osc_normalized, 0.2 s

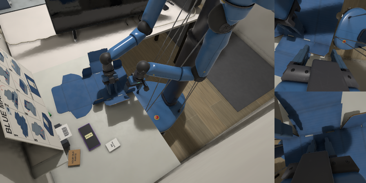R 484 55 820, -1 51 -86, 100 3 0, 32. L 371 96 861, 18 -7 -98, -98 -5 -17, 79. Base. Camera 685 654 1877, -28 -44 -85, -92 38 11

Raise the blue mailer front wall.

[0.000, 0.000, 0.000, 0.000, 0.000, 0.000, 0.33, 0.047, -0.003, -0.022, 0.000, 0.000, 0.000, -0.68, 0.000, 0.000, 0.000]
